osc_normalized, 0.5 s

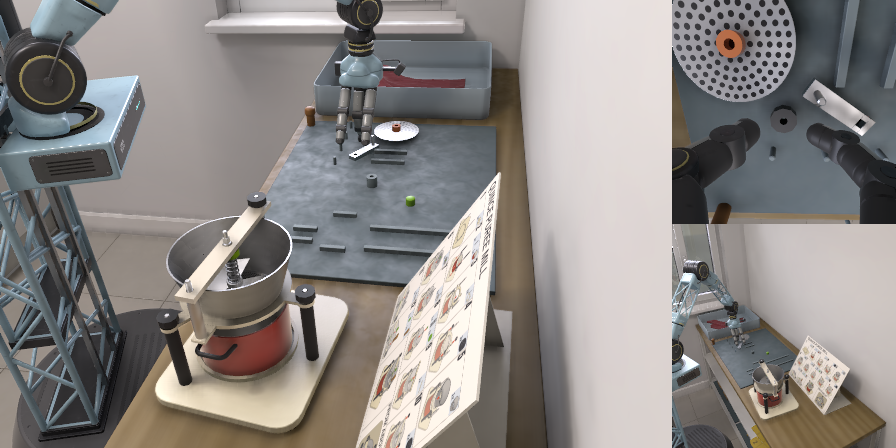R 689 219 66, 0 0 -100, -36 -93 0, 42, tips 0 -34 175, 30 125 157, 0 31 178, -30 124 157. Base. Camera 494 -1171 711, 6 83 -56, 99 -12 -7

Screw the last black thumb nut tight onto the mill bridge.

[-0.008, -0.004, -0.003, 0.000, 0.000, 0.000, 0.45, 0.000, 0.000, 0.000, 0.000, 0.000, 0.000, 0.000, 0.000, 0.000, 0.000, 0.000, 0.000, 0.000, 0.000, 0.000]
